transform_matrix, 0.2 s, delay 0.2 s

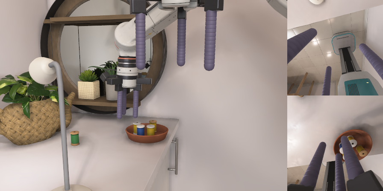R 714 -234 94, 5 0 -100, 57 -82 3, 45. L 507 83 282, 0 0 -100, 0 -100 0, 116. Camera 443 550 307, 26 -95 -18, -97 -26 -1
right matrix: 0.817 0.574 0.049 0.714 0.575 -0.819 0.000 -0.234 0.041 0.028 -0.999 0.094; gripper: 0.045
left matrix: 1.000 0.001 0.000 0.507 0.001 -1.000 0.000 0.083 0.000 0.000 -1.000 0.282; gripper: 0.116

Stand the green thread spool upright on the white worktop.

right matrix: 0.803 0.573 0.167 0.805 0.581 -0.814 -0.002 -0.190 0.134 0.099 -0.986 0.104; gripper: 0.054
left matrix: 1.000 0.001 0.000 0.508 0.001 -1.000 0.000 0.083 0.000 0.000 -1.000 0.281
